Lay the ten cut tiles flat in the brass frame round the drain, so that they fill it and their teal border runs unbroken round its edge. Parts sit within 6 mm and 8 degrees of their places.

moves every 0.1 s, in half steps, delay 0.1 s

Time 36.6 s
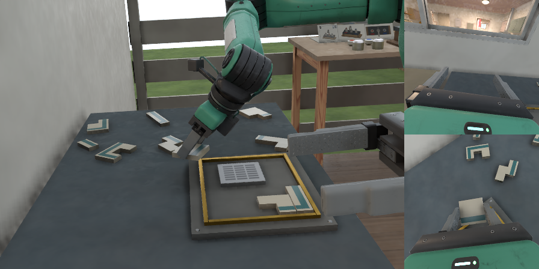C522 R496589455445580522536500593058e530527534 L523542331400507498498506600110e639607334

R599504477499470498500
R599508477500470500500
R599510477500470500500e499504494
R597510478502472499500e496504486
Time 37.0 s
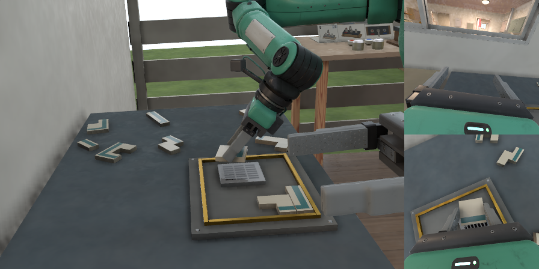C522 R516590450441580509515500599058e530528534 L523542331400508498498506600110e639606334

R589516481502474499500e496510482
R576524482500478500500e496518482
R557528486499482498500e498518482
R537524491499490498500
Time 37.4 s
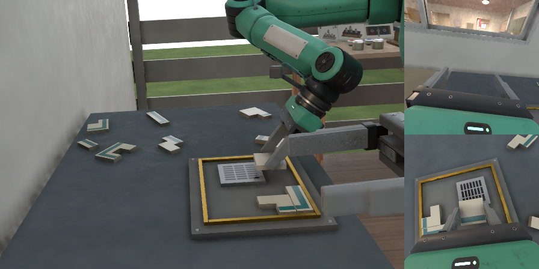C522 R531593447441580500499500600058e529531531 L523542331400508498498506600110e640606334

R520514497500494500500
hold
R503500501500500500500
hold
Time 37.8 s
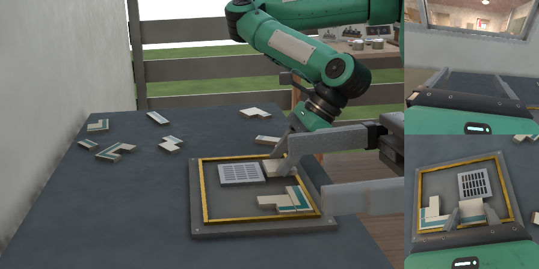C522 R534596446441581498496500600058e529533529 L523542331400508498498506600110e640606334

hold
R500502500
R498504501
R498508501
R501510502
